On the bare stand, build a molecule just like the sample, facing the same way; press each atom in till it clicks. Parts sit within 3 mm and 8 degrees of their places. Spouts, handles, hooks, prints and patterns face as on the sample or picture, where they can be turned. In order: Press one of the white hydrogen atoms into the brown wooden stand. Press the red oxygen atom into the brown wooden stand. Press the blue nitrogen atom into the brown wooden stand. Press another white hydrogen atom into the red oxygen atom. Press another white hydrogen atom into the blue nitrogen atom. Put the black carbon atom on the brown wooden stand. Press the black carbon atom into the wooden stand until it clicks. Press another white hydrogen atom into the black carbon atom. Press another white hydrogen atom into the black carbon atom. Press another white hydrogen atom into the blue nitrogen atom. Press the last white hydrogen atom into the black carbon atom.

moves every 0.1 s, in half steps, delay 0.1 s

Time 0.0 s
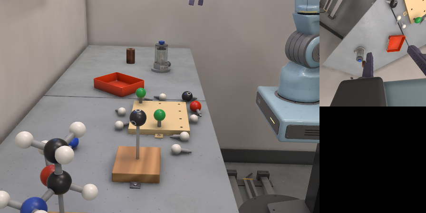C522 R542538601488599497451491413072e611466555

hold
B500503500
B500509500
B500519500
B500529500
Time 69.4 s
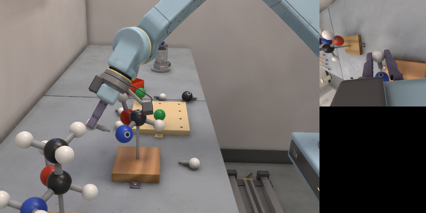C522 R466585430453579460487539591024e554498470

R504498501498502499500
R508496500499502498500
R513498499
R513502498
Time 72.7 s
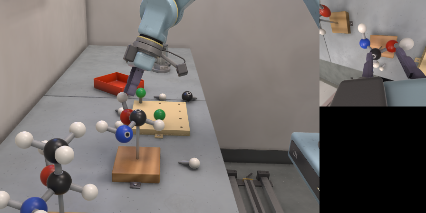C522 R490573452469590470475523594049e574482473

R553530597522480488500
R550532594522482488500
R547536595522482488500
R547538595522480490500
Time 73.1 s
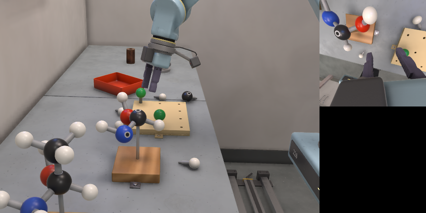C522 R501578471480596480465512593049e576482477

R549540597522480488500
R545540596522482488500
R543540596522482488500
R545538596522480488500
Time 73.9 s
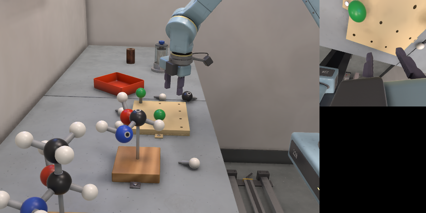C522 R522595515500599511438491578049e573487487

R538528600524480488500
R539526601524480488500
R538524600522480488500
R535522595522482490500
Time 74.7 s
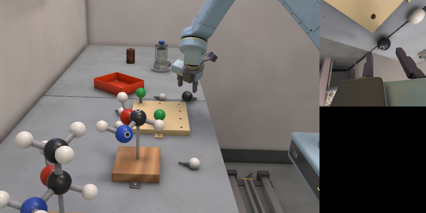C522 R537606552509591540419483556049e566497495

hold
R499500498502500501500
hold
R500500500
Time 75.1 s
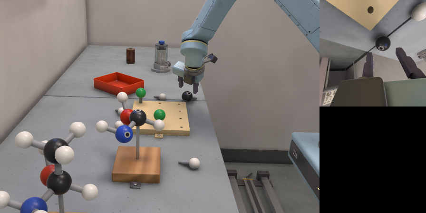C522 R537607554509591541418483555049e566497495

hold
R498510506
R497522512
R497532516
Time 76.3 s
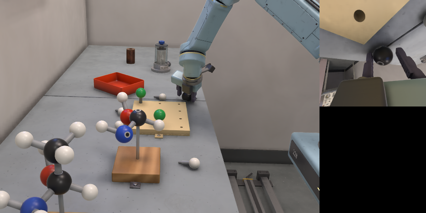C522 R536617559509591541418483555049e561505500

R498500499500500500460
R500500500500500500460
R500500500500500500460
hold
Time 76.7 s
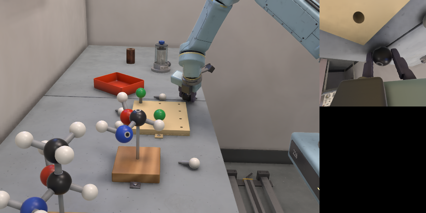C522 R536617559509591541418483555038e561505500

hold
hold
hold
R499488487499502504500
R498476472498504508500
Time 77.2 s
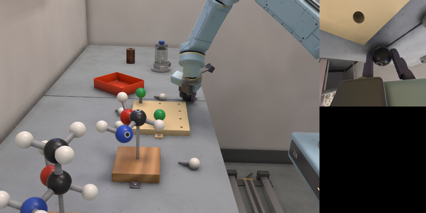C522 R536617559509591541419483556037e562504499

R490468449498510514500
R478466433498516520500
R471464421497518524500
R469464414497518526500
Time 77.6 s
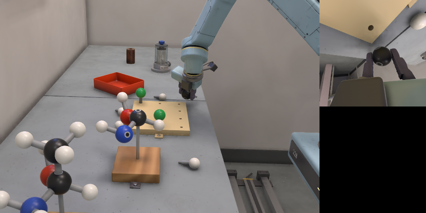C522 R533610547501592540427474563037e564496489

R469464412497518526500
R467464411496520528500
R467464413498520529500
R465464411498520529500
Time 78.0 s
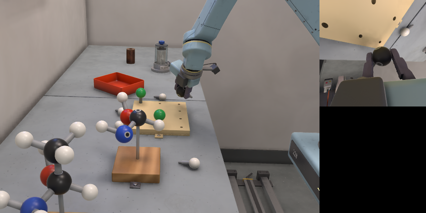C522 R526602528487591539443461573037e565488473

R465466411497518526500
R465464411497520526500
R464466415497520526500
R463466412498518529500
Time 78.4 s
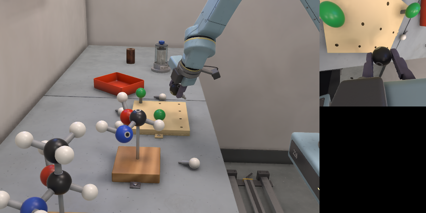C522 R519595511476589540461454580037e567485458

R465466413498518529500
R464466410499520527500
R463466412497520526500
R462466410498518529500
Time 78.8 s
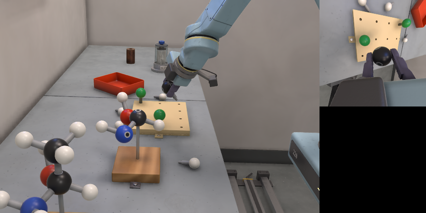C522 R510587490462582543486449585037e571484431

R465466413498518529500
R463466412499518527500
R463466412496520528500
R463466412496520528500
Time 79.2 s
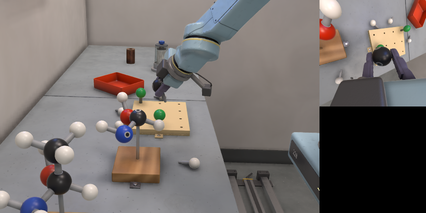C522 R501579471452574548509450586037e578489409

R465466413498520529500
R465466413499518527500
R466468417499516525500
R469474428498516522500
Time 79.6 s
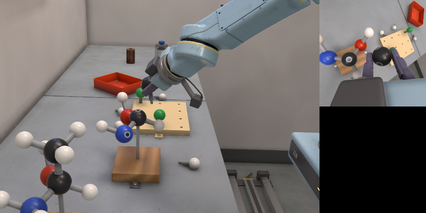C522 R494572453445564554531456584037e584500390

R478486448497512516500
R487494467499506510500
R492500483
hold
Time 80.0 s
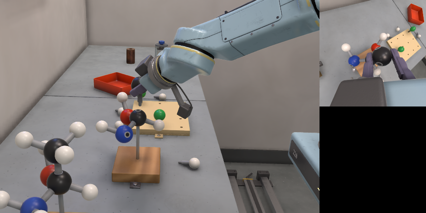C522 R489569442443559557542461582037e586507382

R499500502
hold
hold
hold
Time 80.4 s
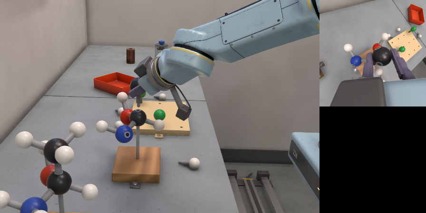C522 R489569442443559557542461582037e586506382

R500504500500502500500
R498508499
R498510499
R500510500
R500512500498500499500
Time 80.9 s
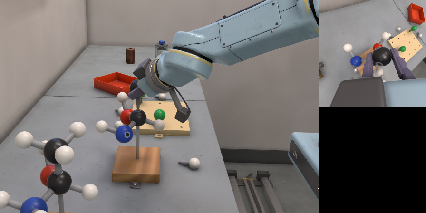C522 R489570442443559558542461582037e586508381

R500512500
R500512500
R500512500
R500512500
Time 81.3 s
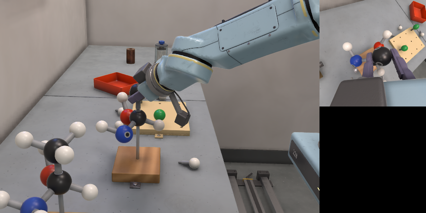C522 R489573442443560557542462582037e585509381

R500512500
R500518500
R500522500
R500524500
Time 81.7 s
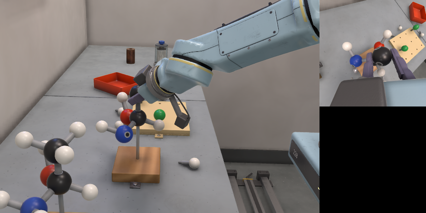C522 R489573442443558558543461582038e584510380

hold
R500514500
R500504500
R500500500497500497500
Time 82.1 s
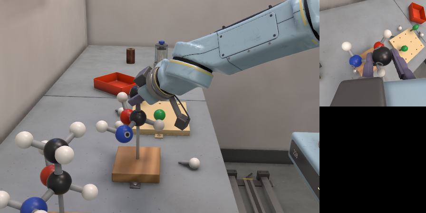C522 R489574442443558558543461582037e585510380

R501496498
hold
hold
hold
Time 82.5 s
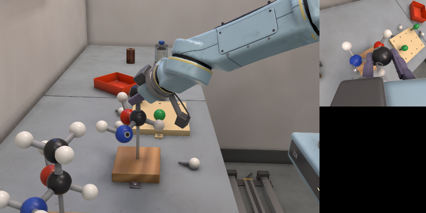C522 R489573442444559557542461582037e585509381

R500504500
R500508500
R500512500
R500514500
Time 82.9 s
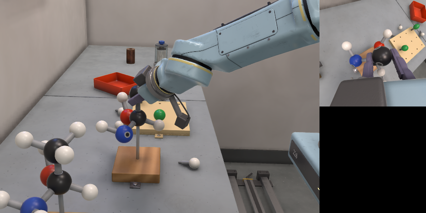C522 R489574442443559557542461582037e584510381

R500520500
R500524500
hold
hold
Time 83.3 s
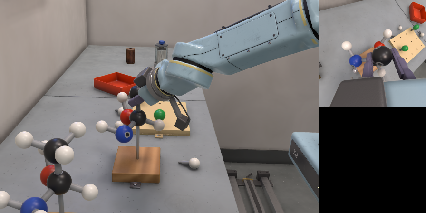C522 R489575442443558558543461582037e584511380

hold
R500520500
R500522500
hold
hold
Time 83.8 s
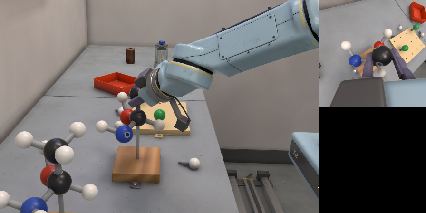C522 R489575442443558558543461581037e584511380

R498524499
R498526499
hold
hold
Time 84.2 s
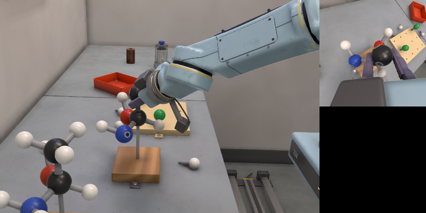C522 R489576443443558558543461581037e584512379

R499520498497500497500
hold
hold
R499514498
R498508499
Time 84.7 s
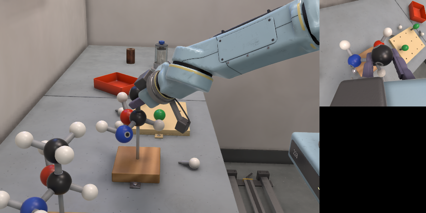C522 R489576443443558558543460581037e584512379

R498502499
R498498499
R498498499
hold
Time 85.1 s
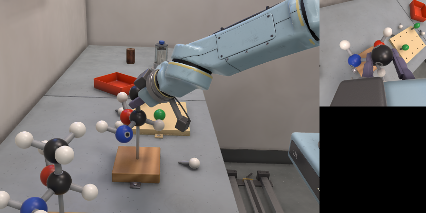C522 R489576443444559558542461582037e584510381

hold
R499500502499504504500
R499498502496508505500
hold
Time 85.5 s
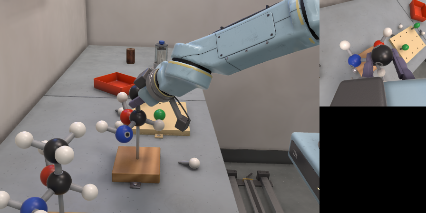C522 R489575443444559558545462581037e584511380

R498500499500502500500
hold
hold
R498500499499500502512
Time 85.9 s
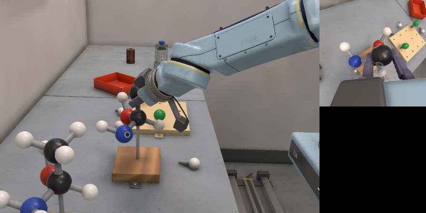C522 R489575443445559559546463580037e584511380

hold
hold
hold
hold
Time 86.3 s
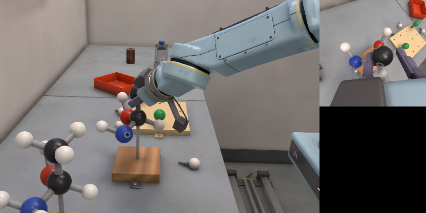C522 R489575443445559559547463580049e584511380

R501502498
R502500494
R506494487495500494500
R511486484490500491500
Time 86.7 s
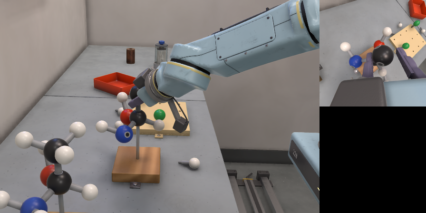C522 R489575442445559559547463581049e584510380

R513482485484500485500
R513480485477502479460
R508476486474502476460
R505474489472500473460e488442576
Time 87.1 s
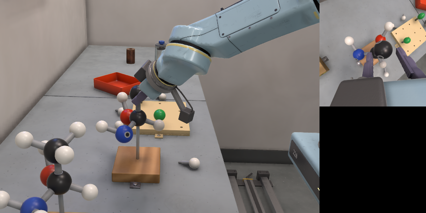C522 R492571439454574550543470585042e585497392

R502472492472500473463
R498474493470500473500
R499478504470502473500
R502478515470502475500
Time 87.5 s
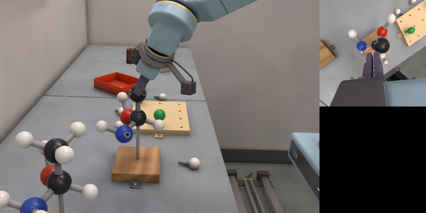C522 R492565437470590533538480590000e581488408

R501484519470500475500
R499490525472500473500
R499496525474502476500
R498500522475502478500
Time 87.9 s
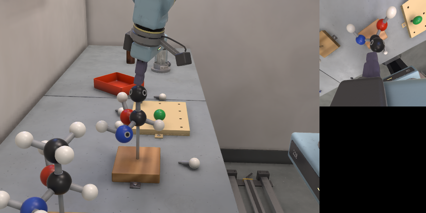C522 R492562442488599513537493593000e573487421

R497506516480500482500
R497510510487500488500
R499508504
hold
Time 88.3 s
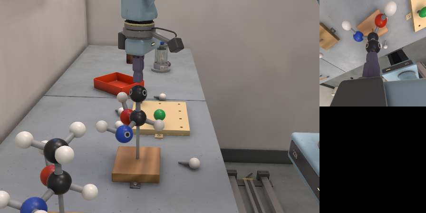C522 R492563445499600500537501593000e568488427

hold
hold
R500506500
R500512500
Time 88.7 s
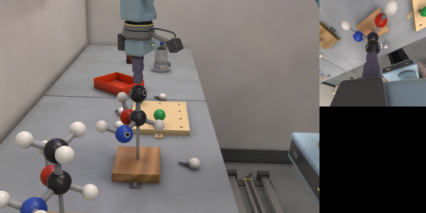C522 R492563445499600500537501593000e568489427

R500514500
R502514501
R502514501
R500520500
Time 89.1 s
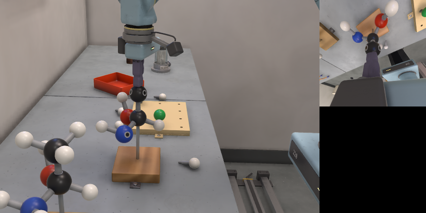C522 R492565445499600500537501593000e567489427

R500526500
R500530500
hold
R500528500
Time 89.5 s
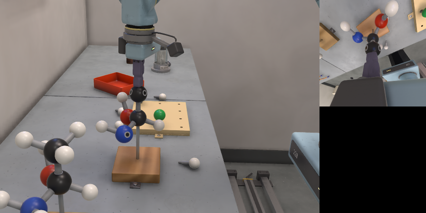C522 R492565445498600499537501593000e567489427

R500518500
R500504500
R500494500
R500488500
R500488500
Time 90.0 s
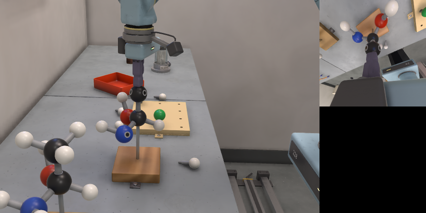C522 R492565445499600500537501593000e568489427

R500494500
hold
hold
R500506500
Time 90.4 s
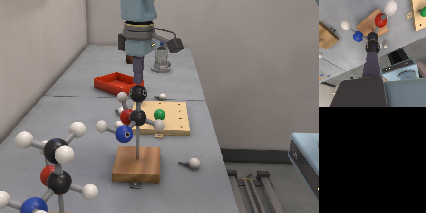C522 R492563445499600500537501593000e568488427

R500510500
R500512500
R500512500
R500514500
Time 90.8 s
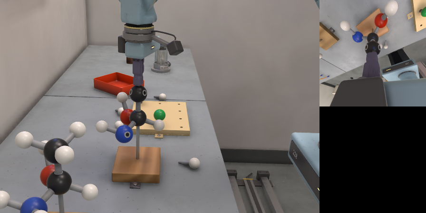C522 R492565445499600500537501593000e567489427

R500516500
R500522500
R500526500
R498532499
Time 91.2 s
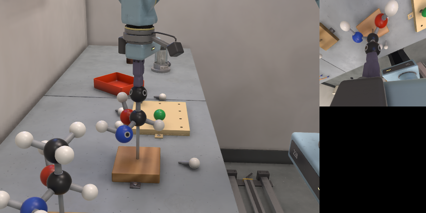C522 R492565445498600500537501593000e567489427

R498536499
hold
R501534498
R501520498
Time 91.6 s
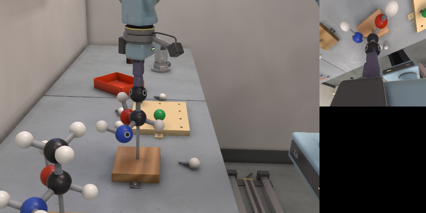C522 R492565445498600499537501593000e567489427

R499504498
R498494499
R500488500
R502488501
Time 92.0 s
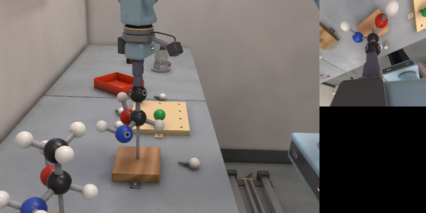C522 R492565445499600500537501593000e568489427

R500494500
hold
hold
R498500493500500500540
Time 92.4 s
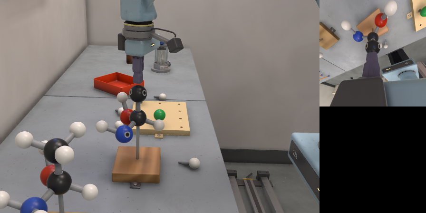C522 R492563445499600500537501593000e568488427

R494502484500500500540
R492502479500500500540e494510484
R492504479500500500539
R494508484
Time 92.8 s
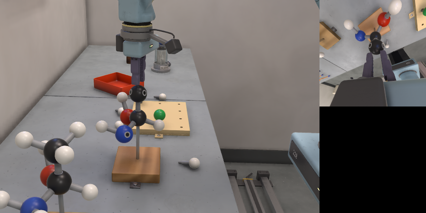C522 R491563441499600500537501593030e567490425

R496514491
R499522496
R501528498
R499528502
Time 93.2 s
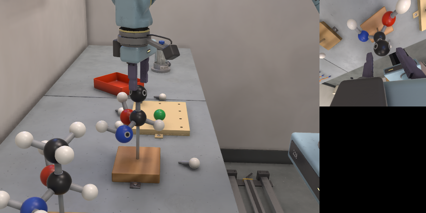C522 R490567439499600500537500593049e566491424

R499528502
R499522502
R501514502
hold
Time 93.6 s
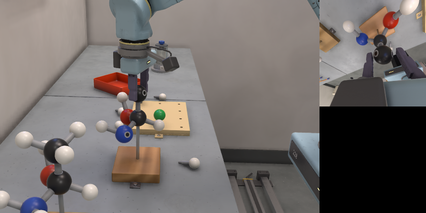C522 R490572440499600500537501593049e564493423

R501502502
hold
R500500500500500500460
R500500500500500500460
R500500500500500500460
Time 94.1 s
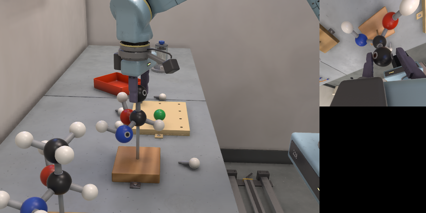C522 R490573440499600500537501593047e564493423

R500500500500500500460
R500500500500500500490
R500500500500500500490
R500500500500500500490
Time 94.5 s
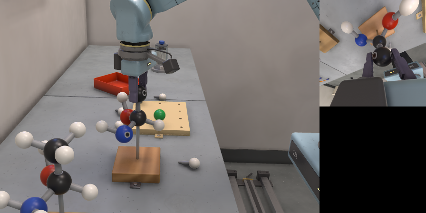C522 R490573440499600500537500593038e564493423

hold
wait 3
R498500499500510500500
R496500501500520500500
R496500501500528500500
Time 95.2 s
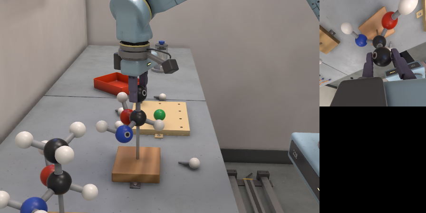C522 R490573440500600500544500590038e564493423

R495500503500532500500
R495500503500534500500
R495500503500534500500
R495500503500530500500
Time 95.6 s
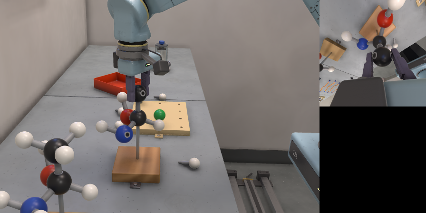C522 R489573441500600500564500577038e563495421

R497500503500524500500
R498500501500514500500
hold
hold
